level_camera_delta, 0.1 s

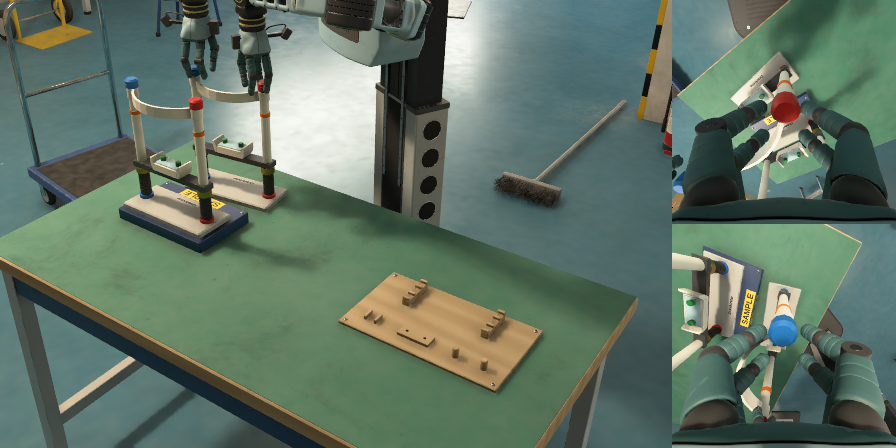R -326 731 1899, 0 100 0, 27 0 96, 34, tips 19 -25 131, 19 25 131, -19 25 131, -19 -25 131. L -186 731 1803, 0 100 0, 36 0 -93, 34, tips 18 25 131, 19 -25 131, -19 -25 131, -19 25 131. Base. Camera 1787, 0 52 85, 100 0 0

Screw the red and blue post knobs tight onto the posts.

R500500499500502500489t500508500i500492500m500493500r500507500 L500499500500502500490t500492500i500507500m500507500r500493500
